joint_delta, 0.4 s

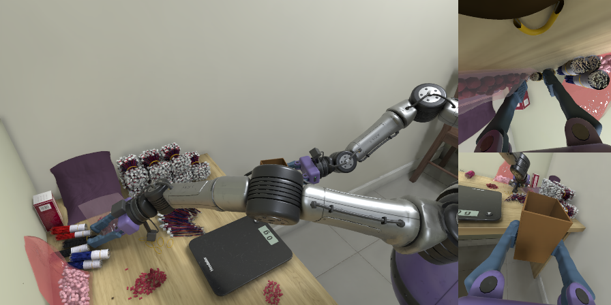R joints 98 -15 -119 79 -29 -25 -40, 462 320 61, 33 93 -17, 94 -34 0, 51. L joints -65 125 12 54 62 -39 -76, 540 833 22, 27 82 -50, -95 31 0, 31. Torso joints 24. Camera -54 796 649, 70 -41 -59, -50 -87 2

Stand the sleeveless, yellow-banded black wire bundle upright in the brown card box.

R500500500500500500500498 L500500500500500500500469
